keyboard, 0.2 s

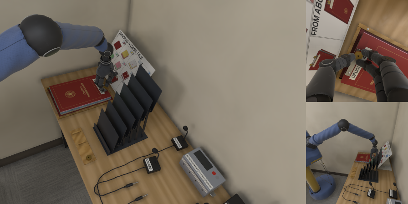R -126 955 959, -1 100 0, -60 -1 -80, 8, tips 0 -16 176, 15 21 180, -15 8 175. Base. Camera 1014, 13 73 67, 98 -18 0

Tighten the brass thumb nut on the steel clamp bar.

> e22 x8 thumb 0 -2 2 index 0 2 1 middle 0 0 1
